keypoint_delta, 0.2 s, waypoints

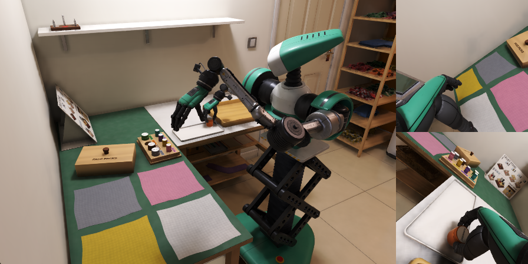R 77 767 1615, 0 100 0, -90 0 -43, 34, tips 15 22 124, 24 70 125, 7 73 125, -10 40 60, -21 40 55. L -35 439 905, 0 100 0, 86 0 50, 96, tips 15 12 123, 21 -106 124, 4 -106 125, -13 -107 122, -28 -104 102. Base. Camera 815, 0 47 88, 100 0 0

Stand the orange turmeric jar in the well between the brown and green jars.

R500500500488500494512500506t501517495i499492498m500490497r500500499l501501499 L500500499500500502500500502 B500500500
